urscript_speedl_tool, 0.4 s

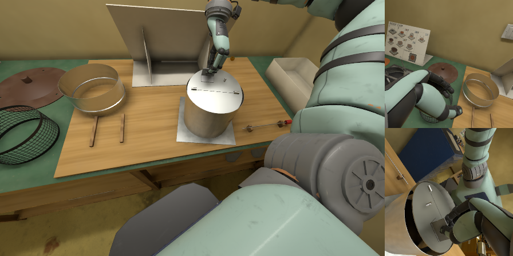R 79 231 346, -19 98 -9, 25 -4 -97, 0, tips 13 35 102, 18 45 103, 4 42 105. L -388 150 105, 57 66 48, 76 -20 -62, 27, tips 12 -20 105, 17 -59 105, 3 -59 105. Base. Head -32 49. Camera 434, 9 85 51, 99 -11 0

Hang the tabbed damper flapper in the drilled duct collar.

speedl(in_tool([0.021, -0.004, 0.091, 0.00, 0.00, 0.00]), a=5) # right
rq_move(255) # right
set_thumb([0.000, 0.000, 0.000]) # right
set_index([0.000, 0.000, 0.000]) # right
set_middle([0.000, 0.000, 0.000]) # right
speedl(in_tool([0.000, 0.000, 0.000, 0.00, 0.00, 0.00]), a=5) # left
rq_move(172) # left
set_thumb([0.000, 0.000, 0.000]) # left
set_index([0.000, 0.000, 0.000]) # left
set_middle([0.000, 0.000, 0.000]) # left
set_base([0.000, 0.000, 0.000])
set_head([0.00, 0.00])
